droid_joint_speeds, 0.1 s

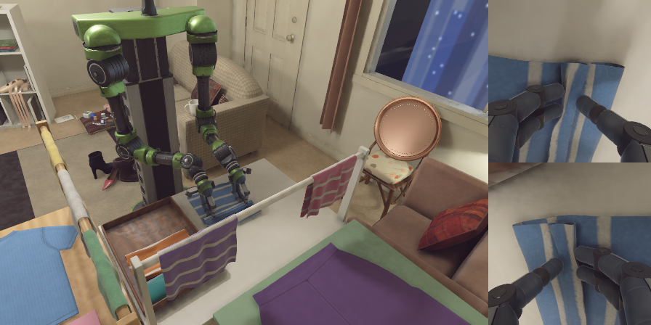R joints -29 -1 102 -45 -46 -130, 576 -46 30, 48 0 -88, -88 9 -47, 12, tips 0 -15 146, 12 14 147, -12 14 147. L joints -18 -4 105 -30 -38 -148, 588 116 30, 48 0 -88, 88 3 48, 13, tips 0 15 146, 12 -15 147, -12 -14 146. Torso joints 551. Base. Camera 1385 -536 1004, -63 50 -59, 60 80 5

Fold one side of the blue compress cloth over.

[0.12, 0.23, -0.08, 0.60, -0.48, -0.52, 0.84, 0.000, -0.034, 0.001, 0.000, 0.029, -0.001, 0.000, 0.027, -0.001, 0.06, 0.27, -0.10, 0.44, -0.65, -0.41, 0.84, 0.000, 0.012, 0.006, 0.000, -0.020, 0.002, 0.000, -0.016, 0.002, 0.000, 0.000, 0.000, 0.00]
